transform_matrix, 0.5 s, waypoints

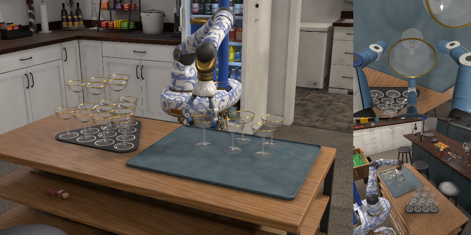R 496 303 118, 1 -2 -100, 100 -1 1, 96, tips 0 -56 147, 48 28 147, -48 28 147. Base. Camera 1932 956 633, -84 -45 -31, -47 88 -2
matrix: 0.006 1.000 0.006 0.496 1.000 -0.005 -0.016 0.303 -0.016 0.006 -1.000 0.118; gripper: 0.096; thumb: 0.000 -0.056 0.147; index: 0.048 0.028 0.147; middle: -0.048 0.028 0.147
base: 0.000 0.000 0.000

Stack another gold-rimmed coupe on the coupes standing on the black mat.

matrix: 0.013 1.000 0.013 0.496 1.000 -0.013 -0.016 0.303 -0.016 0.013 -1.000 0.116; gripper: 0.082; thumb: 0.000 -0.047 0.147; index: 0.042 0.024 0.147; middle: -0.041 0.023 0.147
base: 0.000 -0.001 0.000
